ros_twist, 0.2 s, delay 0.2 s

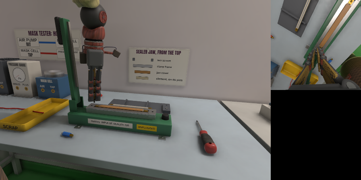R 508 -178 110, 8 7 -99, -93 -35 -10, 7. Base. Camera -34 -313 296, 96 -4 -29, -4 -100 3

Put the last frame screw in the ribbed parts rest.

twist: {linear: {x: 0.088, y: -0.212, z: 0.050}, angular: {x: -0.18, y: -0.61, z: -0.68}}
gripper: {position: 0.000}
cmd_vel: {linear: {x: 0.000, y: 0.000}, angular: {z: 0.00}}
